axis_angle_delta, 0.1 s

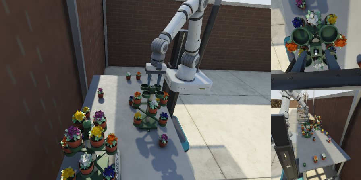R 356 -339 1079, 0 0 -100, 0 -100 0, 46. Base. Camera 1070 -534 1506, -83 10 -55, 8 99 7

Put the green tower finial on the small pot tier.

position: -0.9 0.0 2.6; rotation: 0.59 0.81 -0.04 0.1
base: 0.0 0.0 0.0
